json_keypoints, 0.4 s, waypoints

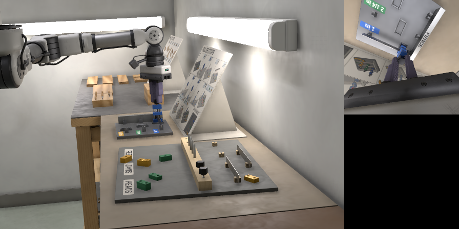R 678 384 99, -1 0 -100, -63 78 0, 17. Base. Camera 511 -1314 404, 12 97 -21, 99 -14 -5
{"arm": {"points": [678.2, 384.1, 218.8, 689.1, 369.6, 98.8, 665.9, 398.4, 98.9]}, "base": [0.0, 0.0, 0.000]}

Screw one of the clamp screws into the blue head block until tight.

{"arm": {"points": [678.3, 383.5, 218.5, 691.2, 366.3, 98.4, 663.7, 400.5, 98.6]}, "base": [0.0, -0.1, 0.000]}
